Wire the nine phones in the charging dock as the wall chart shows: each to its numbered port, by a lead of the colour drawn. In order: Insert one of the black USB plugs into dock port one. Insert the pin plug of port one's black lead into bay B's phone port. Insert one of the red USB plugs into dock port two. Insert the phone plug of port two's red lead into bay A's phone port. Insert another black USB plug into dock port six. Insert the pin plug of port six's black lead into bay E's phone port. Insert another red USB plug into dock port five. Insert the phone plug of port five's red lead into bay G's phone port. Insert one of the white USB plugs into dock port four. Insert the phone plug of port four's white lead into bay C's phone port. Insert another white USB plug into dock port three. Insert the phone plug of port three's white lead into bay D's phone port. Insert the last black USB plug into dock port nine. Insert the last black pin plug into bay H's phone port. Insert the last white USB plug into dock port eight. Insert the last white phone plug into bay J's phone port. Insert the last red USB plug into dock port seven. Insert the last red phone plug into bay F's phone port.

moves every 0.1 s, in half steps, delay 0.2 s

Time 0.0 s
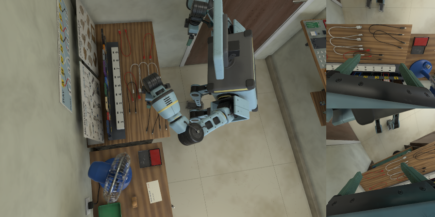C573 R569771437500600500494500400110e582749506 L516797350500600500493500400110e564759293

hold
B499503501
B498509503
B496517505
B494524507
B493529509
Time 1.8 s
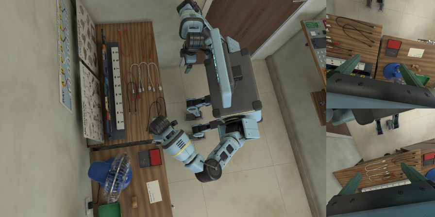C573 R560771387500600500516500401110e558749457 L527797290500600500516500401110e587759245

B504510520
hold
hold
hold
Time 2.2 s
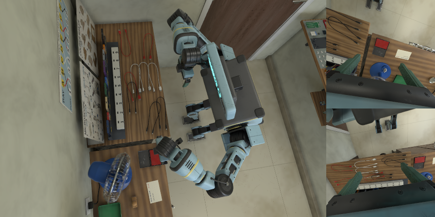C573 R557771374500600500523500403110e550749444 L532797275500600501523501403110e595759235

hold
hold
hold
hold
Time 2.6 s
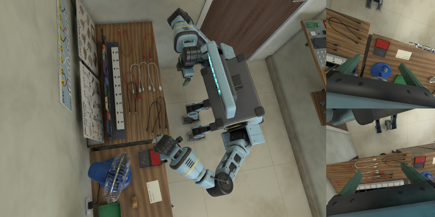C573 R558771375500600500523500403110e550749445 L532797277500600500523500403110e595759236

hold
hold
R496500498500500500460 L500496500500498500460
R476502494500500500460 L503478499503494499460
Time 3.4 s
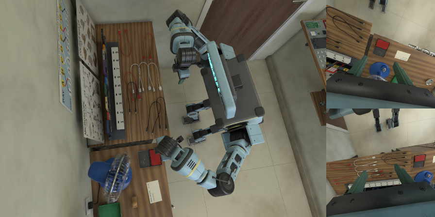C573 R549773372500600499525499403061e547752442 L533791276499600505536505407059e597757235

R482546448471532456500 L524472483526434502500e551500468
R497544449466550440500 L524470483527432500500e551504468
R499542450469556434500 L523470485526434498500e542520468
R499532459477550441500 L518478487522448496500
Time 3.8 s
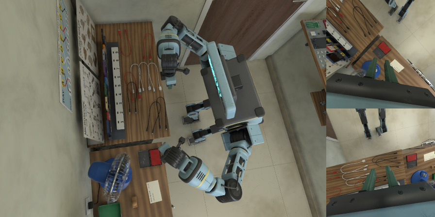C573 R542782361525594478503477403028e541763442 L538785272492597522574520436022e607758228

R499524468482542448500 L514484487518460496500
R501518471484538453500 L514484491518466496500e519514485
R502516474488538453500 L513484493516468495500e515520485
R500516473491540448500 L511486492516470495500
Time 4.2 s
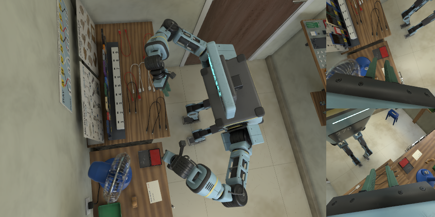C573 R542788353547574453461470413028e539776447 L541780270486594532591525468022e612761223

R497516471492542442500 L512486490516470495500
R494516472492544437500 L512484490516468495500
R495514475494544438500e512544533 L511484492516468495500e517516489
R495514475497544433500e514540534 L512484490516468495500e515520488
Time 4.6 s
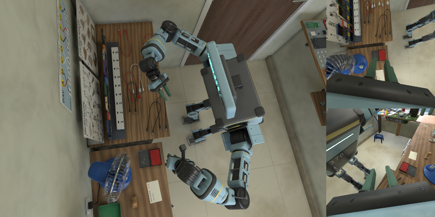C573 R541791347555548432427489432028e540786452 L544777268481590539597523493022e617764220

R491514473501544428500e514540530 L512486490517470493500
R489516474503544425500e515540528 L512484490517470493500
R488516476502544422500e516538526 L512484490518470491500e516516490
R488518476505542421500e515530523 L512484490518470491500e516518490
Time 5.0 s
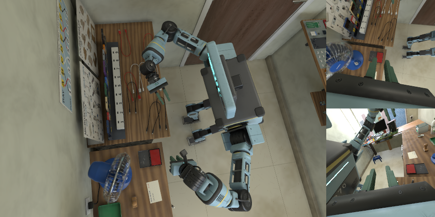C573 R539795341547519414414532460028e543795459 L546774266475586545597518519022e621767218

R486520475510540420500 L512486490520470492500
R485520477512538421500 L512484490520470492500
R487522477512540421500 L512484490521472490500
R486524479515538424500 L512484490519472490500
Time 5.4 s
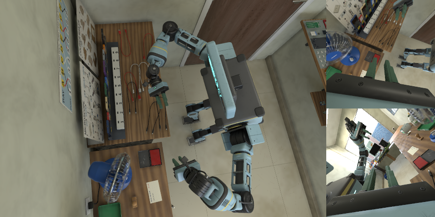C573 R536799336525502403440579486028e546800463 L549770263470581551590507542022e625770216

R483526480518536426500 L512484490519472490500e513516493
R486528479521534430500 L512484490521472490500
R486530479521534430500 L511486488521472490500
R487530482522534437500 L513484489521472490500
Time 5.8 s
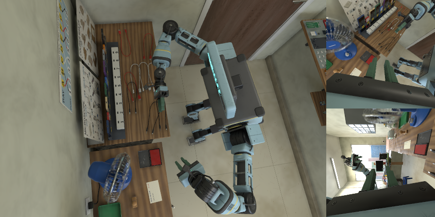C573 R533804332500506400491599506028e545795462 L551767261465575556580493560022e628773214

R489532483524534445500 L512482490522474489500
R489532483526532446500 L512482490522474489500
R490534481525532448500e485436454 L510484489522474489500
R490532481527532453500e487438446 L513484489524474488500
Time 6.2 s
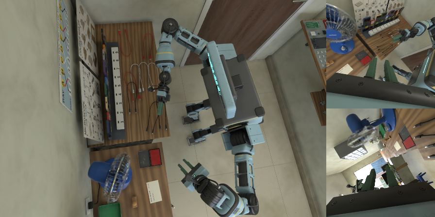C573 R530811328483526405538591518028e542783456 L554763259459570559565476572022e633775213

R490532484527530457500 L512484490524476488500
R492532485527530460500 L512484490523476487500
R492534485528532458500 L513484489523476487500
R490542479532540451500 L514480487527472487500
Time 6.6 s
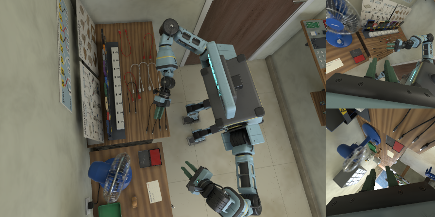C573 R528818324475550417570569520028e540770444 L556760257454563562547458577022e637777212

R491550475537548447500e493464404 L515478485531468484500
R492556476540552444500e489492400 L514482487528472485500e515518497
R496558478540552444500 L510488489522480489500
R496556478537550447500 L503494495512488495500
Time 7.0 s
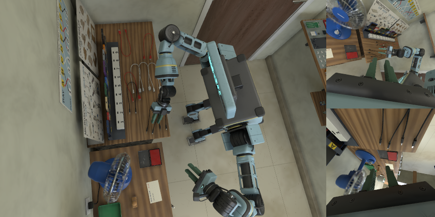C573 R526829319476578442595532504028e538762425 L560755254447556564525438574022e642779212

R499554477532548451500
R500562478519530467500 L500498500
R498570478506508488500e494538459
R496566487
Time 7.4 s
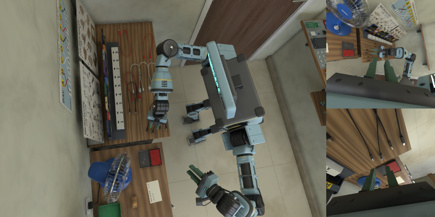C573 R525841314492594467597500477028e536769407 L560755253445554564519434572022e643780211

R497550492499498502500
R499530497
R500512500
hold
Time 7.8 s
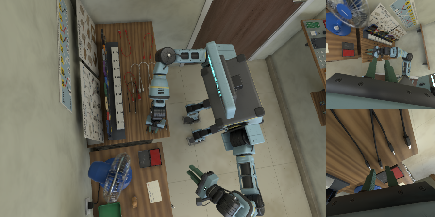C573 R525852312493594467597500478028e535775403 L560755253445554564519434572022e643780211

R500500500
hold
R503510504500496500500
R505524507500492500500
R504530509
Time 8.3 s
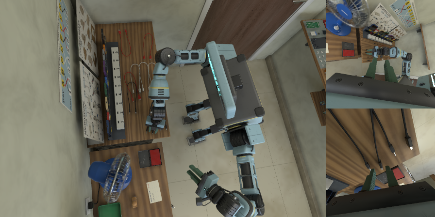C573 R525853312492594467598500478028e535775403 L560755253445554564520434572022e643780211

R502526505
R502518501
R501516498
hold
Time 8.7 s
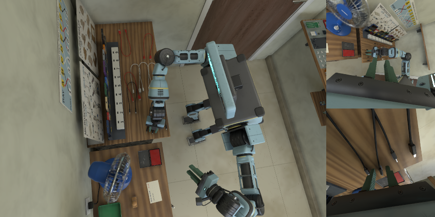C573 R526858314494594467598500481028e534779404 L560755253445554564519434572022e643780211

R500510500
L498502499501500498500
hold
R500510500500498500472
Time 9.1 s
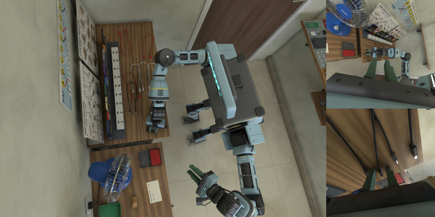C573 R526859314493594466598500481028e534779404 L560754253445554564519434572022e643780211

R500506500
R499502502
R500500500
hold
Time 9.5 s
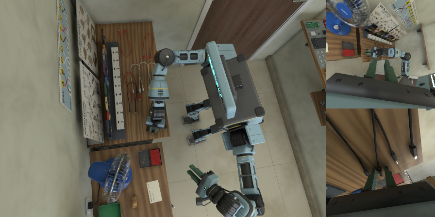C573 R526859314494594466598500482008e534779404 L560755253445554564519433572022e643780211

hold
hold
hold
R499474497e504482497 L492496512493508510500
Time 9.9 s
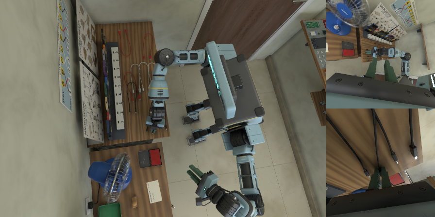C573 R526859314494594466598500482007e534779404 L560755253445554564519433572022e643780211

R498446495e506468501 L483490527484516521500
R497416492e509458505 L475486543477526531500
R497400494e511454510 L469484551480528535500
R494380495495496504500e513446518 L472484551512518515500
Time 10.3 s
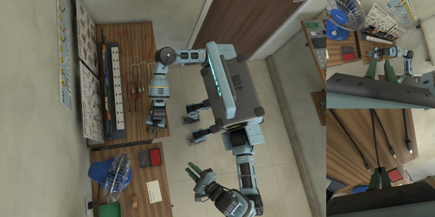C573 R525849313494594466598500482007e535773405 L557753258445553565536444575022e639779212

R495372497489490508500e513448532 L481482542551504488500
R493368501482484513500e512452547 L484480535576496472500
R491370504477480518500e512460560 L485480533582496464500
R492396507477480518500e509474552 L486482527571498463500
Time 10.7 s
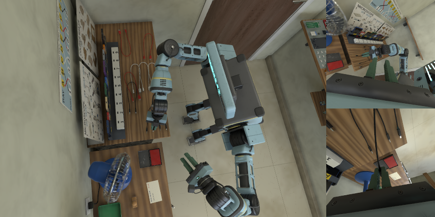C573 R524821312490591459599505489007e538762411 L552749268450532580538425554022e637780212

R494420508481484515500 L489486521561498464500
R494432508484486514500 L492486516555498468500
R495432506484486514500 L491488513553500467500
R495434506485486515500 L491488513556500461500
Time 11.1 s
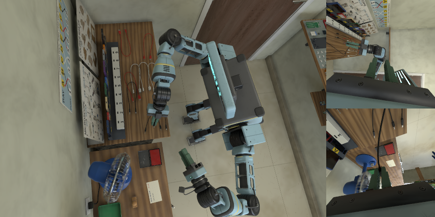C573 R523802314486582445599517500007e540758421 L550745273453505588513401512022e638784211

R494434508485486515500e508490529 L491488513561502457500
R494432508485486517500e509488530 L491488513562502455500
R494430508485488517500e508492529 L489488512562502454500
R494434508484488519500e507494526 L487488511562504449500
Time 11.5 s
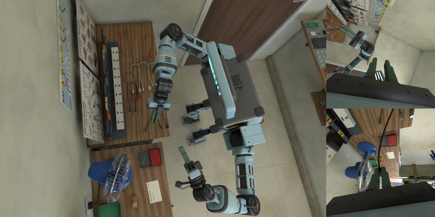C573 R522787316483573434595529508007e542756428 L547743276452481585481407469022e640787211

R494434508485488519500 L486490511565504444500
R494432508485488519500 L488492510566504442500
R495432506485490519500 L488492510566506442500
R495438506486490518500 L486494509563506443500
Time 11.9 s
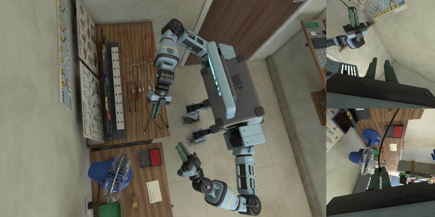C573 R520773318480563425589543512007e543755433 L545740279442465574448446434022e642789211

R495446506489492517500 L486496511560506441500
R496450507489492517500e506494514 L486496511558506440500
R496452507488492514500e506494514 L486496511557504442500
R497460505490494511500 L487498511555504441500
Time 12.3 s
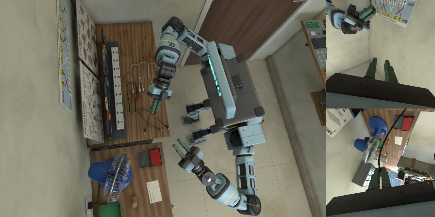C573 R519761319477554419582556513007e544755436 L542739281428464559434507425022e641788211

R498470504494496508500 L487502511551504441500e479490501
R499476502495496509500 L487502511548504442500e471488503
R499476502495496509500 L486504513548504442500e469482504
R497486501 L488500514545502444500
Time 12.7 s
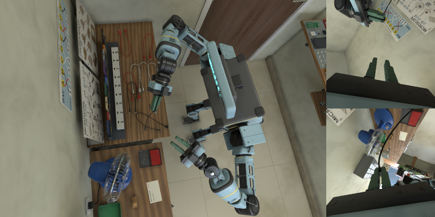C573 R519753320476547415577563514007e544755438 L539740283416478550449562441022e637786211

L490502515542504445500
L490504515539504446500
R500500500 L492502516538504448500
L493502519536504449500
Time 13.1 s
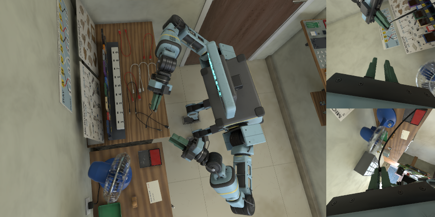C573 R519751320476546414575564513007e544755438 L536740286412499548480592466022e630781212

L493502519532506451500e467472512
L493502519532506451500
L493502519533506450500
L491504527537510438500
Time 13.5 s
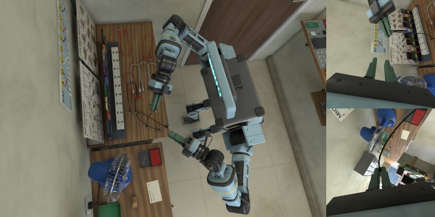C573 R519751320476546414575564513007e545754438 L535741290418519554517598491022e622776215

L489502535543514426500
L489500539542516423500e435472534
L487502543536516431500e439476536
L476510551519512463500e445486532
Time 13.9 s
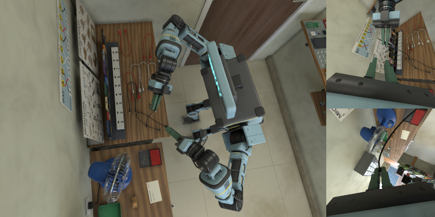C573 R519751320476546414575564513007e545754438 L533741297440539569564575513022e609770221

L464520560505508491500e452498527
L465524554498504504500e464498522
L473520540498502504500
L484512521
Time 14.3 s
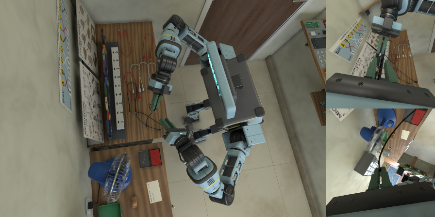C573 R519751320476546414575564513007e545754438 L527744309451543576576563514022e599769227

hold
hold
hold
hold
hold
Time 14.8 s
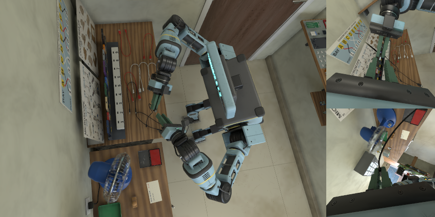C573 R519751320476546414575564513007e545754438 L525746311451542576576564513022e597769229

L488510514
L475520526502502501500
L474522529
L480516526
L491508513
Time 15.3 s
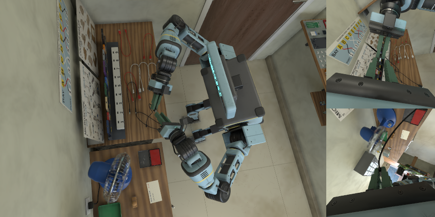C573 R519751320476546414575564513007e545754438 L522749315451542577576564513022e594770231

hold
L500500500
hold
hold
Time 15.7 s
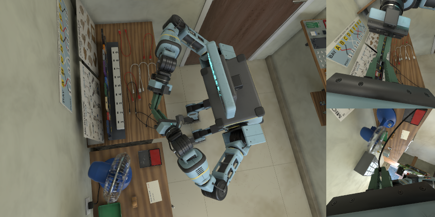C573 R519751320476546414575564513007e545754438 L520750318451542577576564513022e593770232

hold
L500500500500500500478
hold
hold
hold
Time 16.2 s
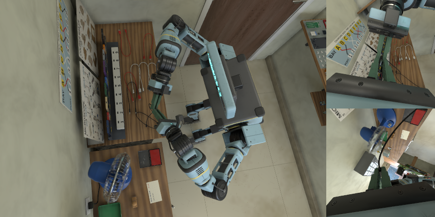C573 R519751320476546414575564513007e545754438 L520750318451542577576564513007e593770232

hold
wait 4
R500500500500500500525
hold
hold
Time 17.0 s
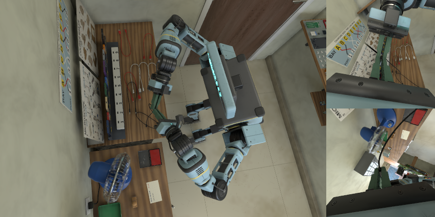C573 R519751320476546414575564513010e545754438 L520750318451542577576564513007e593770232

hold
hold
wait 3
L500500500496504507500
L500500500487510520500
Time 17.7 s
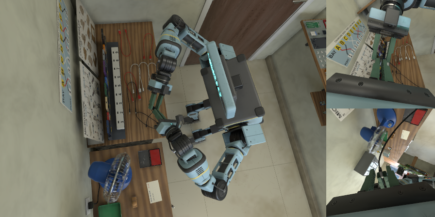C573 R519751320476546414575564513032e545754438 L520750318451542577576564513007e593770232

L500500500473520538500
R500502500 L500498500461532558500e495508502
L498500499457536566500
R498502499 L500498500463532558500
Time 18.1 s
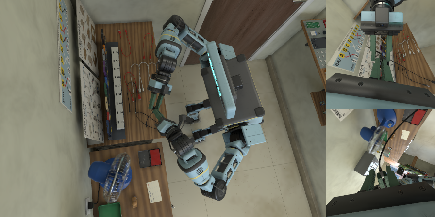C573 R519751320476546414575564513032e544755438 L520750318451542577556583490007e592771232

L500500500469526547500
R498500499501500498500 L500500500470524545500
L500500500466528552500
R501500498 L500498500457536566500e494506503
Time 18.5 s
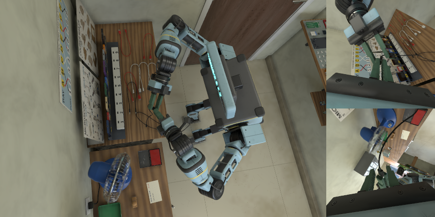C573 R518752320476546414576564513032e544755438 L520750317451542577515591460007e590774233

R501502498 L499500502454538566500
L500498500462530555500
L500500500477520535500
L500500500489508517500
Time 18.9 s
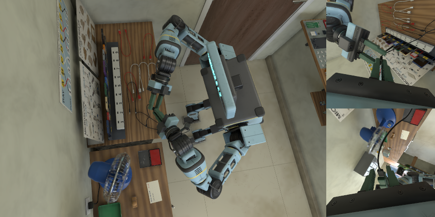C573 R518752320476546414576564513032e544755438 L520750318451542577464570439007e588776234

hold
L500500500500500500500
hold
L500500500
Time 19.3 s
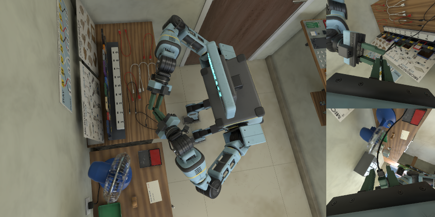C573 R518752320476546414576564513032e544755438 L520750318451542576457564437007e588776234

hold
R500500500500500500468
R498500499
hold
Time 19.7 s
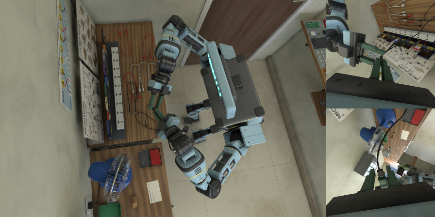C573 R518752320476546414576564513032e544755438 L520750318451542576457564437007e588776234

hold
hold
hold
hold
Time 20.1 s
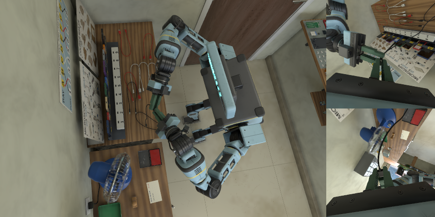C573 R518752320476546414576564513015e544755438 L520750318451542576457564437007e588776234

hold
L500500500500500500515
hold
hold
hold
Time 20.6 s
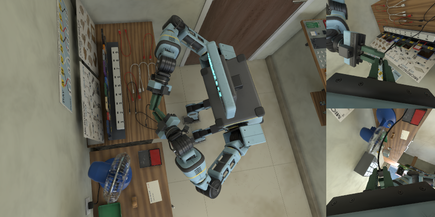C573 R518752320477546414576564513015e544755438 L520750318451542576457564437022e588776234

R500498500
hold
L507494490
L519484472
L534472448499502502500
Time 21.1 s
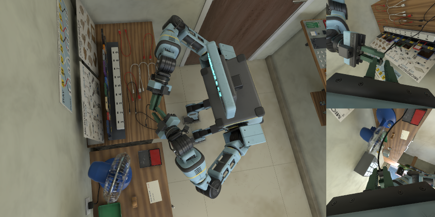C573 R518752320477546414576564514015e544755437 L520749317451542576457565437022e588776234

L547462427498502504500e543492468
R501494512506504501500 L554464418490508515500e550496465
R498482535518512500500 L557474417477516531500e549502467
R495470558530518502500e519468498 L548488428466524543500
